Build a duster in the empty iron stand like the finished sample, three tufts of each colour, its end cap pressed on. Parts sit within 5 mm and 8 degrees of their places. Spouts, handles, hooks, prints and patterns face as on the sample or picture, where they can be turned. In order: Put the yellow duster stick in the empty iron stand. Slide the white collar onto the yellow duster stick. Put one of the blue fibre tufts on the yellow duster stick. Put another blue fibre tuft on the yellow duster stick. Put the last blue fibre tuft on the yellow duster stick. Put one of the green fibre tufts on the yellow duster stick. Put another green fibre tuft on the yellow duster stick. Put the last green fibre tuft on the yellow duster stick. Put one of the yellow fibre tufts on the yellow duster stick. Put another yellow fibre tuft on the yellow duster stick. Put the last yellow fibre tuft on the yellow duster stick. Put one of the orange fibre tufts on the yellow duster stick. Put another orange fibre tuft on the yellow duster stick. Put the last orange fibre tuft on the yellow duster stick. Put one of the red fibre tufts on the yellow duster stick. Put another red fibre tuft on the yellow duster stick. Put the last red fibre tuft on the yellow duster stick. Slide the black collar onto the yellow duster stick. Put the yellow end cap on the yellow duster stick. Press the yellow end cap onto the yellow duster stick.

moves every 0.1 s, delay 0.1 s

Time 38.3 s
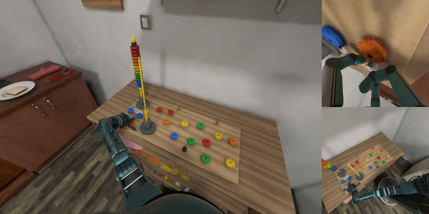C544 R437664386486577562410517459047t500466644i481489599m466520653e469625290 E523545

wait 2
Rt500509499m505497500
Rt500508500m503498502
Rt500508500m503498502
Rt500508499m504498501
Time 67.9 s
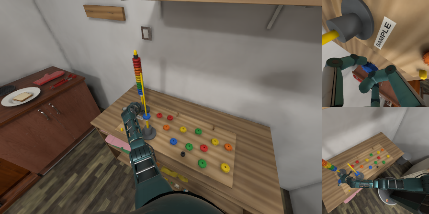C544 R446663406465578552441525423047t500470642i481489599m462522653e481621302 E523545

R500480500e501480500
R501481500e501480500
R501480500e501480500
R500480500e500480500
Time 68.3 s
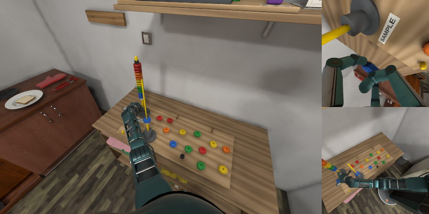C544 R446663406465578552441525423047t500470642i481489599m462522653e481621302 E523545

R500480500e500480500
R500483500e500480500
R500489500e500482500
Re500490500
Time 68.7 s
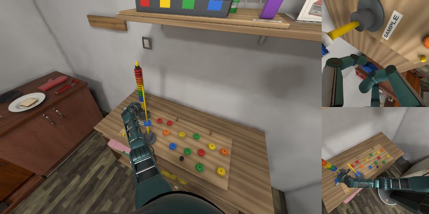C544 R446664406465578552441525423047t500470642i481489599m462522653e481621302 E523545

R500499500
hold
hold
hold
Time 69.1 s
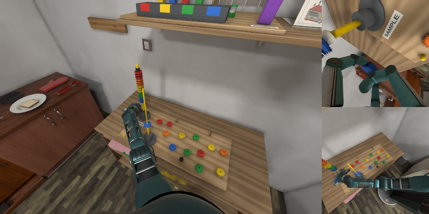C544 R447665406465578552441525423047t500470642i481489599m462522653e481621302 E523545

R500490498500499499500
R500480496500499498500
R500467493499498496500
R500457489498496494500
